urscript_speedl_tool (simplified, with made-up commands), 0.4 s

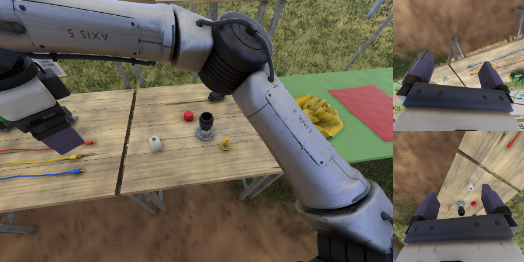R -255 210 169, -9 100 0, -73 -6 68, 89. L -482 208 -181, -2 100 5, -90 -4 43, 94. Base. Head -39 53. Camera 594, 0 79 61, 100 0 0

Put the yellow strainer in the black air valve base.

right: speedl(in_tool([-0.186, -0.080, 0.095, -0.24, -0.09, 0.90]), a=5)
right: rq_move(142)
left: speedl(in_tool([0.000, 0.000, 0.000, 0.00, 0.00, 0.00]), a=5)
left: rq_move(0)
set_base([0.000, 0.000, 0.000])
set_head([0.00, 0.00])
